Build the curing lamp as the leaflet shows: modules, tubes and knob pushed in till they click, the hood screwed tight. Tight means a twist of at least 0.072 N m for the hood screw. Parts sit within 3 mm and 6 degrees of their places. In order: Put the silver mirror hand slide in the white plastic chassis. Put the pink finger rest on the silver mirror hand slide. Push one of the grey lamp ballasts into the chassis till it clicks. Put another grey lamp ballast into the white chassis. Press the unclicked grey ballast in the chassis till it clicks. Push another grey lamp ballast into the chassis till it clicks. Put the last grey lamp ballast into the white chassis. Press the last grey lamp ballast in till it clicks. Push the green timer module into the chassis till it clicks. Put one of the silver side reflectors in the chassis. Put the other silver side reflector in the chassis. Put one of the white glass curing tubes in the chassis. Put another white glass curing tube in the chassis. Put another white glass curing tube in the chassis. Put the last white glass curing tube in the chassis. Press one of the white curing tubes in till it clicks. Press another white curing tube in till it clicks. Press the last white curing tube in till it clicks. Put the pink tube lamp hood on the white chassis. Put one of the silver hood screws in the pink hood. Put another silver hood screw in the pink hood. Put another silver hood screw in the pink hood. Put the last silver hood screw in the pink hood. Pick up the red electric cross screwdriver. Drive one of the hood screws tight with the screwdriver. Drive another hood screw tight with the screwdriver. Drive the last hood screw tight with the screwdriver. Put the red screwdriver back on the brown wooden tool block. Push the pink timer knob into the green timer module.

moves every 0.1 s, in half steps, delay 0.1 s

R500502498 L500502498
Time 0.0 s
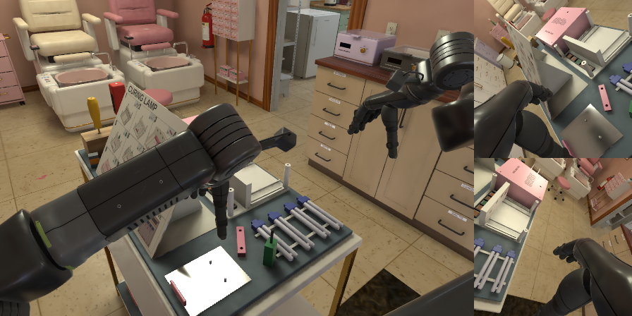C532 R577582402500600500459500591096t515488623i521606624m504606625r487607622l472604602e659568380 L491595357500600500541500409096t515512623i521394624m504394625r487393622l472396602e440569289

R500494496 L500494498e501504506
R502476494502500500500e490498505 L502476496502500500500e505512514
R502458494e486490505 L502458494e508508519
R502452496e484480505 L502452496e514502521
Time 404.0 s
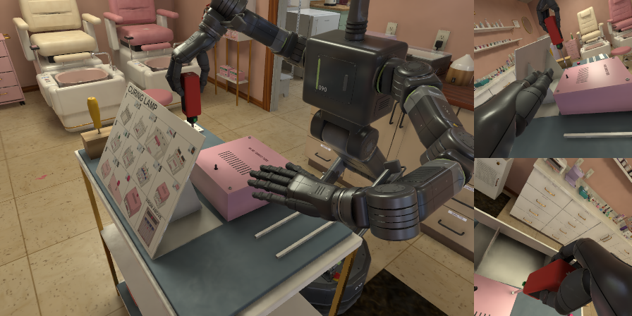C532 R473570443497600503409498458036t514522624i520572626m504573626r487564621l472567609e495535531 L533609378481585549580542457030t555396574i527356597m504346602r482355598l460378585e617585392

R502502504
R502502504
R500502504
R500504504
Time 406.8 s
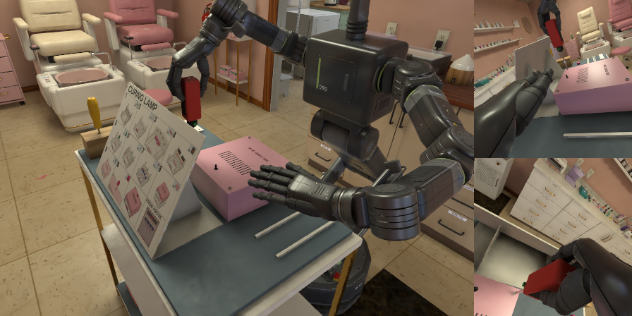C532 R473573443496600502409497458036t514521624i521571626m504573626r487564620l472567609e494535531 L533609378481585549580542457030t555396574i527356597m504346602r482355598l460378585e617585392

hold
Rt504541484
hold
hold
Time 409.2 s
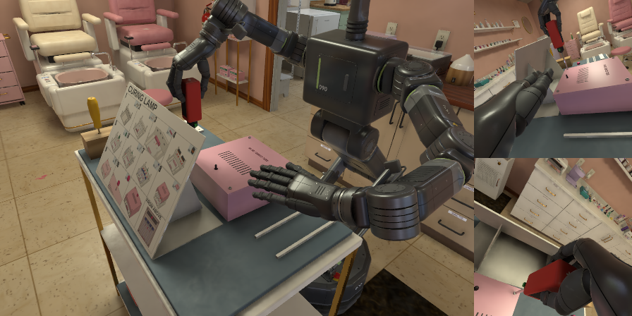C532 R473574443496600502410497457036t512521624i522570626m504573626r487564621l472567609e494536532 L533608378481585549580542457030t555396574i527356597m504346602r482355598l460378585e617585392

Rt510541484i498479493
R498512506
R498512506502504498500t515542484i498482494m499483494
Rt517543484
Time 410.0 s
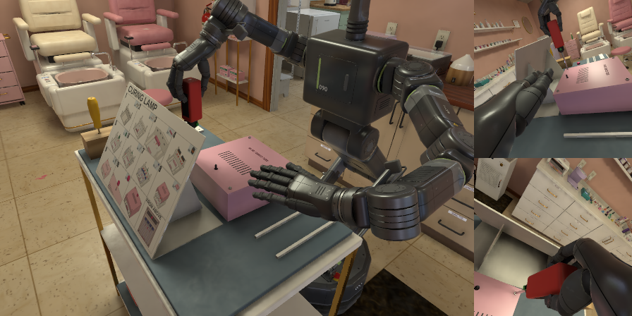C532 R473574442496600502410497456036t505519623i521567625m505573625r487565621l472567609e494536532 L533608378481585549580543457030t555396574i527356597m504346602r482355598l460378585e617585392

hold
Rt523545482
hold
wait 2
R499512506t522545482m498484495
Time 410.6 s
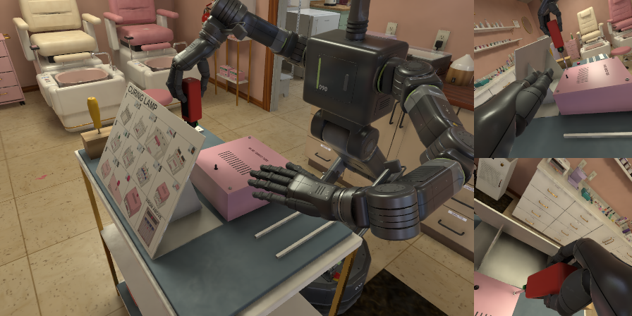C532 R473574443496600502410498456036t509519624i522568625m505573625r487564621l472567609e494536532 L533608378481585549580542457030t555396574i527356597m504346602r482355598l460378585e617585392

hold
hold
R500508504
R500504504
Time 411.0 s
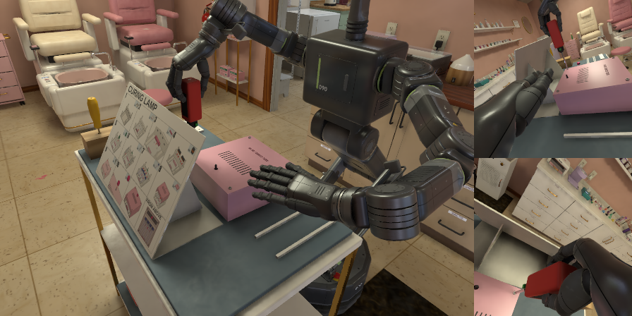C532 R473574443496600503410498456037t510519624i521568625m504573625r487563621l472567609e494536532 L533609378481585549580542457030t555396574i527356597m504346602r482355598l460378585e617585392

R500500504
R500496504500504500500
R500494504500490500500
R502492504500476500500
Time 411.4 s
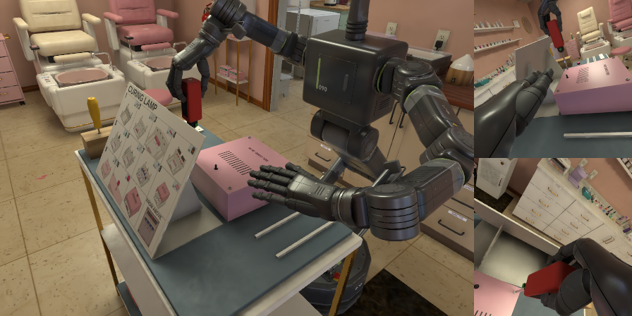C532 R473574443497600503410499455037t512519624i521568625m503573625r488563620l472567609e494536532 L533609378481585549580542457030t555396574i527356597m504346602r482355598l460378585e617585392

R502492504498468500500i498480494m500486496r501497498
R502490504498462502500t515544481r500499499
R502490502498460502500
R504488502498460500500t510542482i500476492r500499500
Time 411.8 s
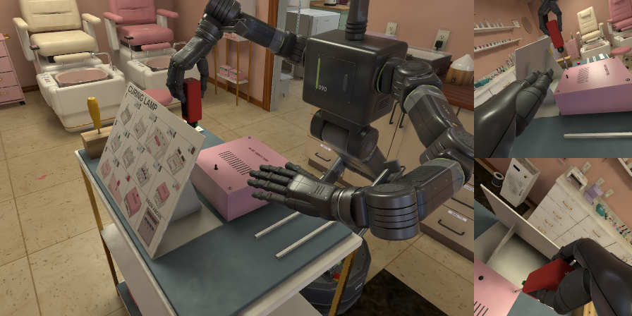C532 R473573443496600502424499435036t521521624i520572626m503572625r488560619l472567609e491539537 L533608378481585549580542457030t555396574i527356597m504346602r482355598l460378585e617585392

R504488504500460500500t506540483i500474492r501500500e491510517
R504488504500460500500t502538484r500503501e493510517
R504486504498460500500t498537485i500472491r500505501
R503490506498462500500t494536485r500505501
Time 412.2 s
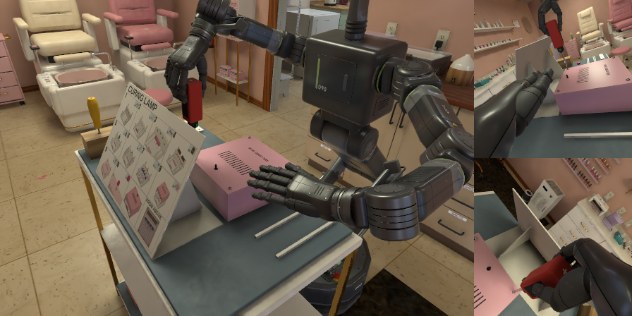C532 R473573443495600501446498416032t531525623i518574626m502570625r488558619l472567609e488541541 L533608378481585549580542457030t555396574i527356597m504346602r482355598l460378585e617585392

R499492506500474500500t492535486r500503501
R498488504500486498500t490536485m502490496r501500500
R502490502500494498500t489536485r501497499
Rt489536485i503473492
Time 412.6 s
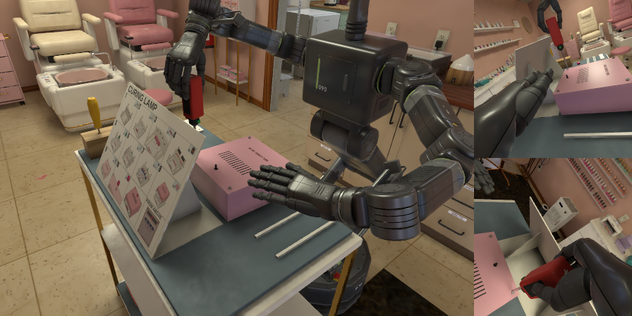C532 R473571443495600500464498407032t530525624i517574626m502569625r488562620l472567609e487544542 L533608378481585549580542457030t555396574i527356597m504346602r482355598l460378585e617585392

Rt488536485
R500496504
Rt490538485
hold
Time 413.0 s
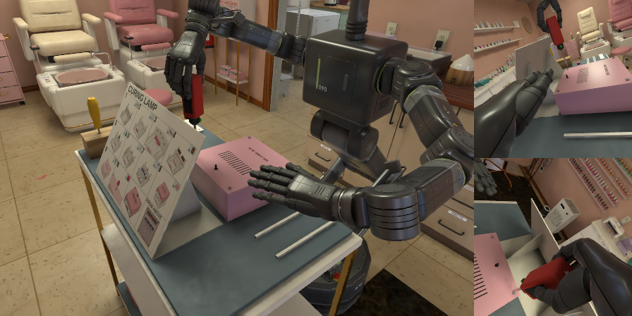C532 R474570443496600500465498406035t523522624i520573626m503571625r488564620l472567609e487544542 L533608378481585549580542457030t555396574i527356597m504346602r482355598l460378585e617585392

Rt492540484i500476492r501494498
R495492512500502500500
R482484529500508500500
R463482553500516502500i499478493m501486495r501493498
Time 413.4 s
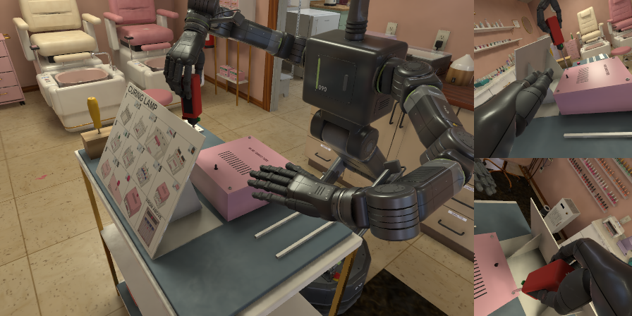C532 R472570444496600500464498407036t516520625i521571625m503572625r488567621l472567609e487544544 L533609378481585549580542457030t555396574i527356597m504346602r482355598l460378585e617585392

R448490574500522502500e491496555
R436498587500526500500e491500563
R432498591500528500500e492504566
R432498591502528502500e495508562
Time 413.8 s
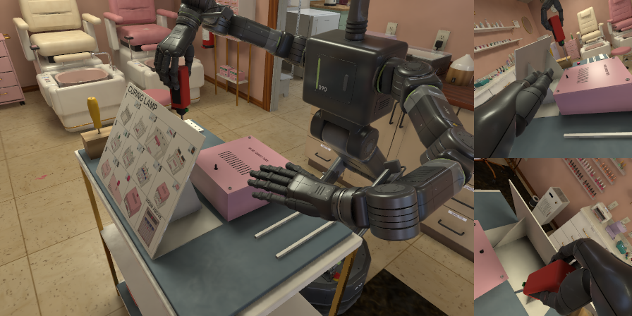C532 R463569457495600500452498413036t513521624i521571625m504573626r488567621l472567609e485543553 L533608378481585549580542457030t555396574i527356597m504346602r482355598l460378585e617585392

R434498591502528502500e497506558
R434500591502528500500e499506554
R434498591500528500500e501508554
R432500587502526502500t502541484i499479494e502512546
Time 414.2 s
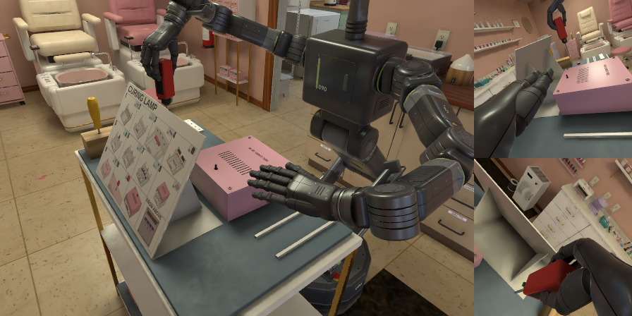C532 R449569475495600502435498424036t513521624i521570625m504573626r488567621l472567609e484545567 L533608378481585549580542457030t555396574i527356597m504346602r482355598l460378585e617585392

R429500582502522502500e503510538
R425502576502518500500e503508530
R424504570500514500500e500510520
R421504562500510502500e499510510
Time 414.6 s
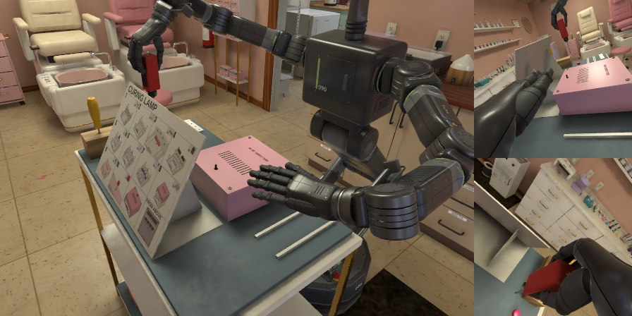C532 R434570492495600503423498436036t513521624i521571626m504573626r487567621l472567609e485547575 L533608378481585549580542457030t555396574i527356597m504346602r482355598l460378585e617585392

R419508553500506502500
R419512535
R421518507
R433518484
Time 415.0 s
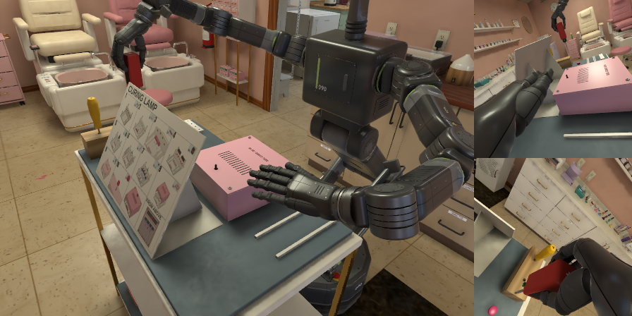C532 R417573503495600503420498440036t513521624i521571626m504573626r487567621l472567609e484549575 L533608378481585549580542457030t555396574i527356597m504346602r482355598l460378585e617585392

R448518472t503541484
R468510475500502502500
R487502487
hold
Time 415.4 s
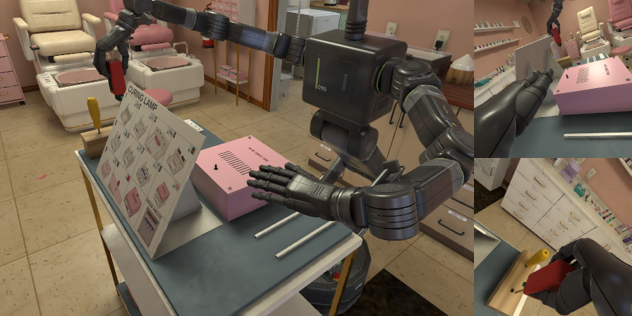C532 R404578499495600504420498440036t514521624i521571626m504573626r488566621l472567609e482551562 L533609378481585549580542457030t555396574i527356597m504346602r482355598l460378585e617585392

hold
hold
hold
hold
